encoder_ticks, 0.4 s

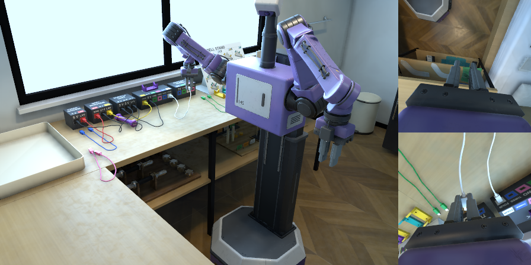R joints 138 37 -102 114 80 -66 -11, -28 -635 115, -2 -5 -100, 88 -47 0, 15. L joints 160 -14 -57 114 49 -81 -42, 330 487 276, 0 0 -100, 0 100 0, 24. Torso joints 683. Base. Camera 1181 923 801, -57 -69 -45, -77 64 0
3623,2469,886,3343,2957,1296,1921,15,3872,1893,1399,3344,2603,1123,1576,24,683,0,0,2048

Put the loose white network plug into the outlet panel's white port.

3740,2657,757,3131,2962,1237,1623,0,3872,1893,1400,3342,2603,1122,1577,24,682,0,0,2048
